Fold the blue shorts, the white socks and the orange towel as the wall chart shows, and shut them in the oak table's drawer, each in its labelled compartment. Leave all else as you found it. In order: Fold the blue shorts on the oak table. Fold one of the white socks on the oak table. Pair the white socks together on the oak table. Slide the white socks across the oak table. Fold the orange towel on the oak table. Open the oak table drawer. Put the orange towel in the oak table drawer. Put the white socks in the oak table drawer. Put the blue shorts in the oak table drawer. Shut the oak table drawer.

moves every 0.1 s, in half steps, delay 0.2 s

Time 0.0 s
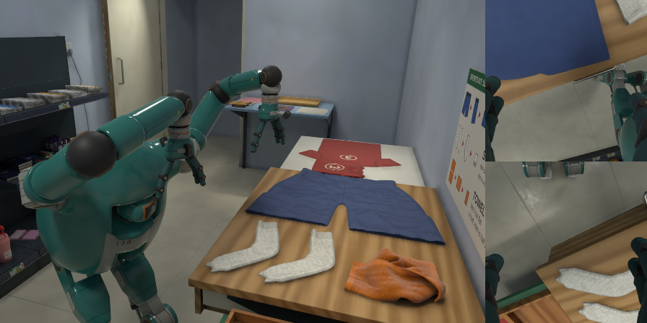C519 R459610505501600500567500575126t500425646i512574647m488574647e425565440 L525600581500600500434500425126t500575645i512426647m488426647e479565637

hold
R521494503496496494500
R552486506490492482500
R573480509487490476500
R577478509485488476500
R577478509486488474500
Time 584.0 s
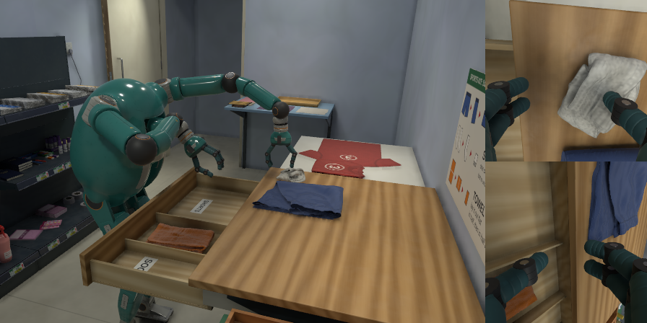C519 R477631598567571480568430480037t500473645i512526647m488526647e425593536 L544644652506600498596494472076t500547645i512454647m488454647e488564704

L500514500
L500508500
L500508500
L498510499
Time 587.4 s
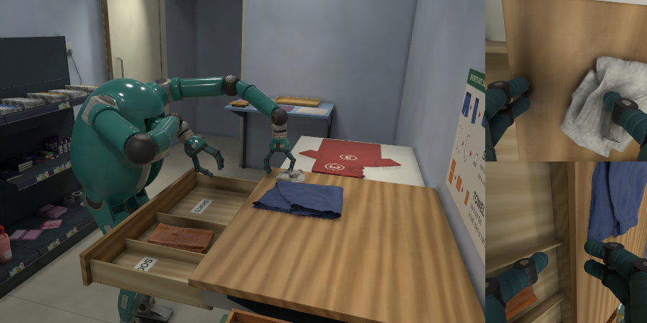C519 R477631598567571480568430480037t500473645i512526647m488526647e425593536 L543651652505600498596494471076t500548645i512454647m488454647e489567703

L490502502
L492502503
L495502502
hold
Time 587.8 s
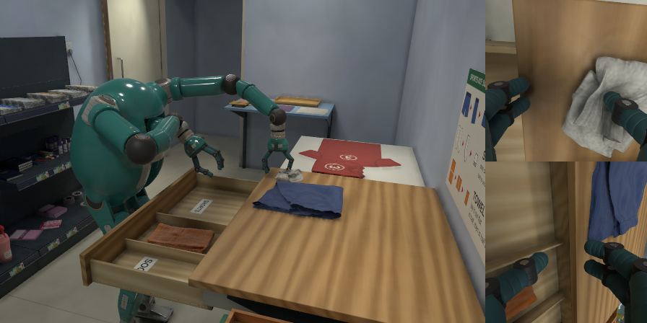C519 R477631598567571480568430480037t500473645i512526647m488526647e425593536 L541651653505600499596495471076t500548645i512454647m488454647e489566704

hold
L495502502500500500500
L488502503t500498501
L485504504499500497500
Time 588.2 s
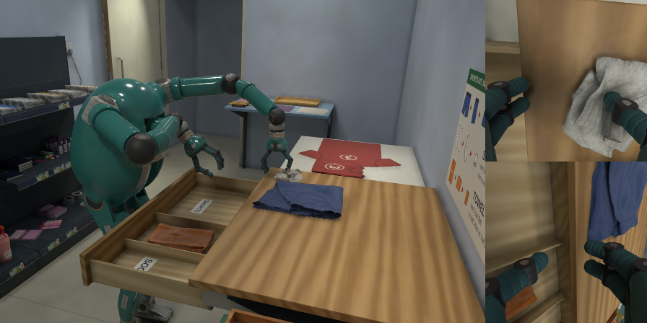C519 R477631598567571480568430480037t500473645i512526647m488526647e425593536 L540651653505600499596495471077t500548645i512454647m488454647e489566705

L485504504499500497500e497482512
L488506503499500493500
L488508503498500490500t500497500
L488508503497500488500
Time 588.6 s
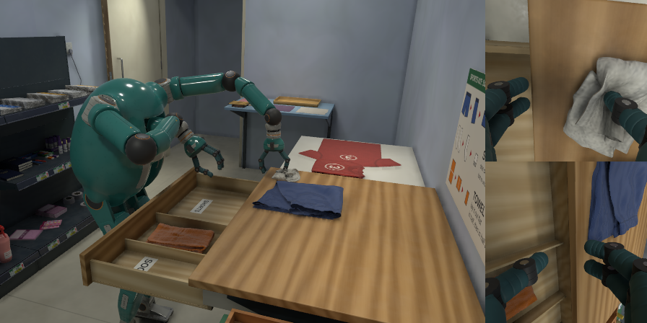C519 R477631598567571480568430480037t500473645i512526647m488526647e425593536 L537651653508600498595492471077t500548646i512454647m488454647e488563708

L488508503495500487500
L490510502495500487500
L490508502495500487500
L491508500495500487500t500497499
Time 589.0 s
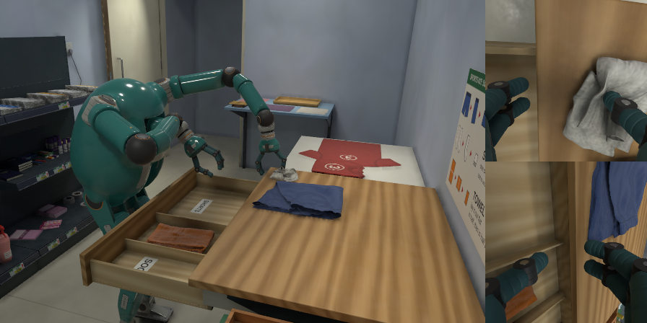C519 R477631598567571480568430480037t500473645i512526647m488526647e425593536 L535652654518598495594481472076t500548646i512454647m488454647e487559711

L491510500496500485500
L490510502496500485500t500497499
L490508502495500487500
L492508503495498487500e499496508
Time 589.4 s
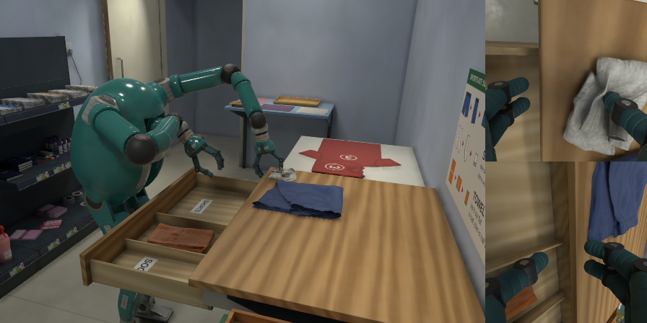C519 R477631598567571480568430480037t500473645i512526647m488526647e425593536 L533654654529595491591470472076t500547645i512454647m488454647e487555714

L493508501496500485500e500502509
L493510501496500485500t500498501e501504507
L493508501496500485500
L492508503496500485500
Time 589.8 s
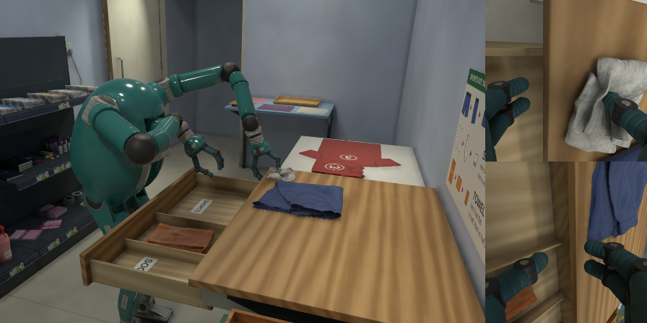C519 R477631598567571480568430480037t500473645i512526647m488526647e425593536 L532655654540591488587459474075t500547645i512454647m488454647e486554715

L492508503496500485500
L493510501496500485500
L493510501496500485500
L493508501496500485500
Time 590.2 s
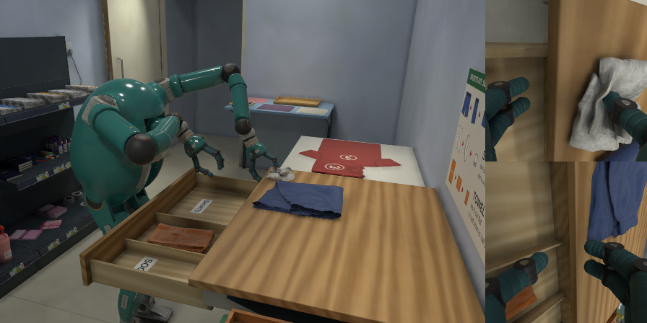C519 R477631598568571480568430480037t500473645i512526647m488526647e425593536 L531656654550585485582448475076t500547646i512454647m488454647e486555717

L493508501496500485500e503514503
L496508500496500485500e504516502
L496506500496500485500
L493508501496500485500
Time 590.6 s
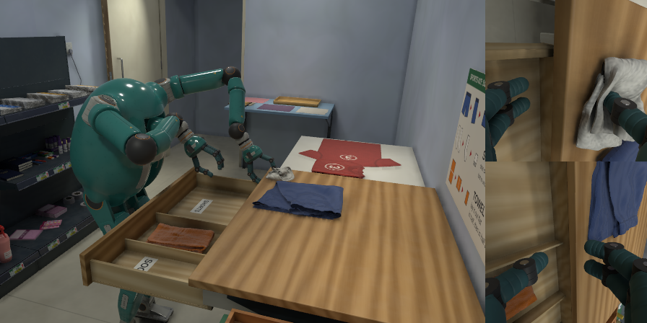C519 R477630598568571480568430480037t500473645i512526647m488526647e425593536 L529658655560578482575438477075t500547646i512454647m488454647e487559719

L496506500496500485500
L496508500496500485500
L496506500495500487500t500499500
L495506502497500488500
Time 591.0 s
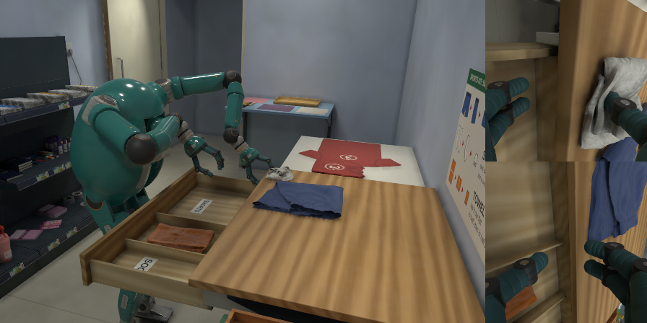C519 R477631598567571480568430480037t500473645i512526647m488526647e425593536 L529659654568570480567429480075t500546646i512454647m488454647e488564720

L495506502497500488500
L496506500495500487500
L496506500496500485500
L496506500498500486500
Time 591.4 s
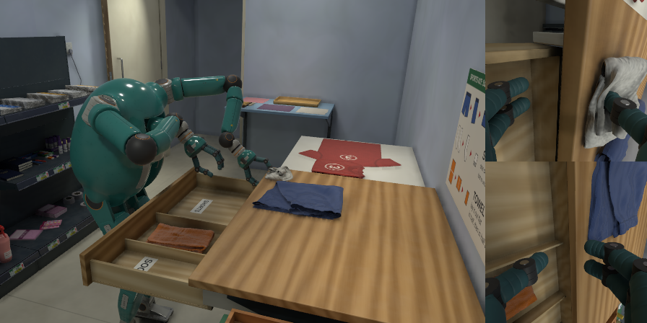C519 R477631598568571480568430480037t500473645i512526647m488526647e425593536 L528660655574564478561423481075t500546646i512454647m488454647e489568721

L496506500497500488500
L496504500497500488500t500500499
L496504500497500488500
L496504500496500489500
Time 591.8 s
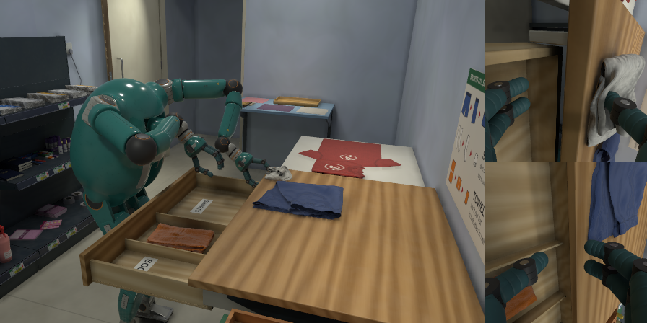C519 R477631598567571480568430480037t500473645i512526647m488526647e425593536 L527661654580555476552416484075t500546646i512454647m488454647e489574720

L497504501496500489500
L497504501497500488500
L497504501497500488500t500500501
L497504501496500489500
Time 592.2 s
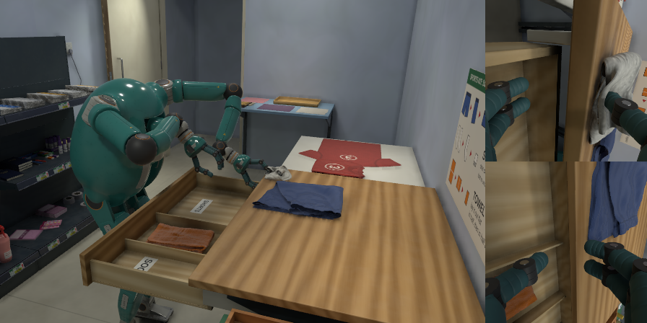C519 R477631598567571480568430480037t500473645i512526647m488526647e425593536 L526661654585547474545412486075t500547645i512454647m488454647e489578720

L497504501496500489500
L497506501496500485500
L495506502497500483500
L495504502496500485500
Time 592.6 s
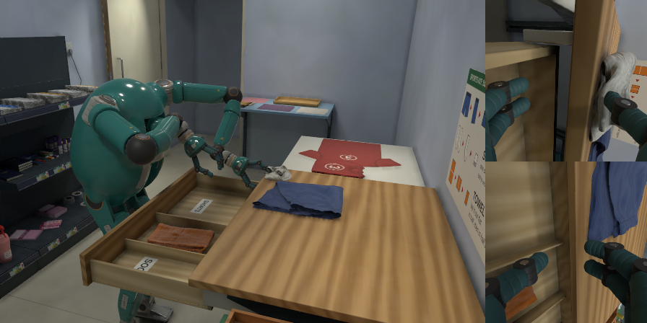C519 R477631598568571480568430480037t500473645i512526647m488526647e425593536 L525662655588539473537408489076t500547646i512454647m488454647e489582719

L495504502495500487500e499520487
hold
L500500500499500497500
hold
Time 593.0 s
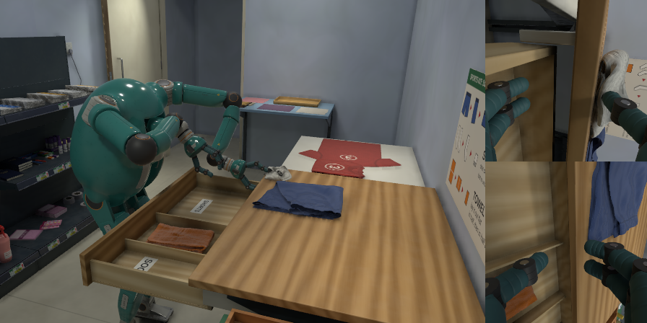C519 R477631598567571480568430480037t500473645i512526647m488526647e425593536 L524663655592528472527404492076t500547646i512454647m488454647e489588717

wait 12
L500494500502500501500
L500488500501500503500
L501486498501500507500
L503490499504500511500
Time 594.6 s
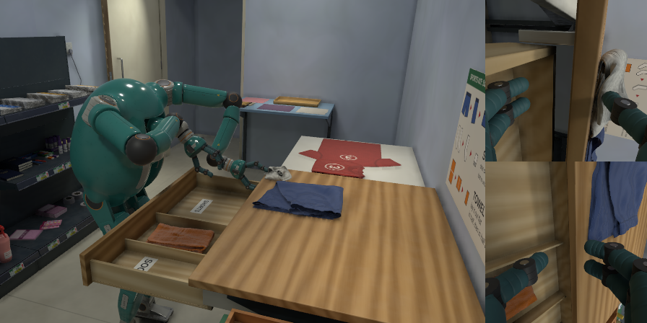C519 R477631598567571480568430480037t500473645i512526647m488526647e425593536 L524662655592528472527404492076t500547646i512454647m488454647e489588716

L504492500504500511500
L503494499503500512500
L503494497503500512500
L503494497503500512500
